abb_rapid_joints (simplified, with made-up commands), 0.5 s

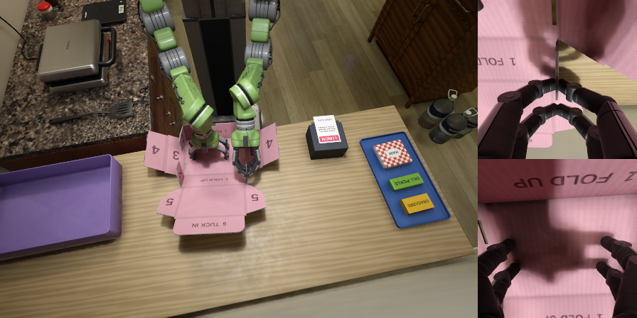R joints -21 9 46 56 124 142 57, 532 -25 17, 0 0 -100, 2 100 0, 107, tips 18 -60 147, 18 62 146, -18 61 146, -18 -60 147. L joints -12 -5 45 79 145 94 71, 640 110 84, 65 -2 -76, 2 100 0, 0, tips 18 5 146, 18 -7 146, -18 -4 145, -18 5 145. Torso joints 706. Base. Camera 987 108 897, -43 -3 -90, 3 100 -4
T_ROB_R: MoveAbsJ [-20.9,8.8,45.6,55.6,124.5,141.8,56.9], v10, fine, tool0;
T_ROB_R: g_MoveTo 106.9;
T_ROB_R: Set_thumb [18.0,-60.5,146.5];
T_ROB_R: Set_index [18.4,62.5,146.4];
T_ROB_R: Set_middle [-18.4,60.7,146.1];
T_ROB_R: Set_ring [-18.4,-60.0,146.5];
T_ROB_L: MoveAbsJ [-12.1,-5.3,45.1,79.1,144.5,94.3,71.4], v10, fine, tool0;
T_ROB_L: g_MoveTo 0.0;
T_ROB_L: Set_thumb [18.1,5.1,145.5];
T_ROB_L: Set_index [18.4,-6.9,145.6];
T_ROB_L: Set_middle [-18.4,-4.1,144.9];
T_ROB_L: Set_ring [-18.4,4.9,144.7];
Set_torso [706.4];
Set_base [0.0,0.0,0.0];

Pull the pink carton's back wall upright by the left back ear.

T_ROB_R: MoveAbsJ [-21.1,9.2,43.9,55.4,124.8,140.3,58.5], v20, fine, tool0;
T_ROB_R: g_MoveTo 91.8;
T_ROB_R: Set_index [18.4,56.7,147.1];
T_ROB_R: Set_middle [-18.4,59.0,147.1];
T_ROB_R: Set_ring [-18.4,-58.0,147.6];
T_ROB_L: MoveAbsJ [-13.0,-10.5,46.1,84.4,143.7,94.0,72.3], v50, fine, tool0;
T_ROB_L: Set_thumb [18.3,-26.1,122.7];
T_ROB_L: Set_index [18.4,35.8,111.0];
T_ROB_L: Set_middle [-18.4,36.9,111.1];
T_ROB_L: Set_ring [-18.4,-36.2,110.9];
